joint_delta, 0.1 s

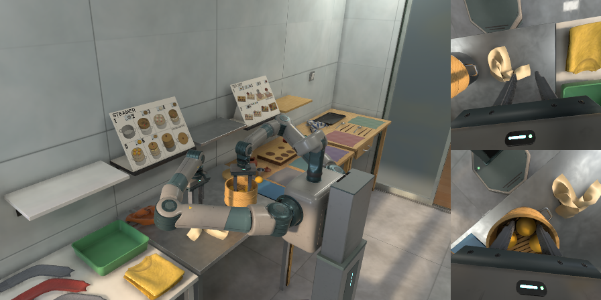R joints 112 20 -97 118 108 -81 138, 463 -20 160, 0 0 -100, 68 73 0, 60. L joints 102 54 -81 119 -74 103 -110, 500 279 197, -1 0 -100, -4 100 0, 50. Torso joints 596. Base. Camera -549 1257 1126, 61 -68 -40, -74 -67 1

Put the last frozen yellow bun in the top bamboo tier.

R525501511486531488486500 L499501500501499499500500 T501 B500500500
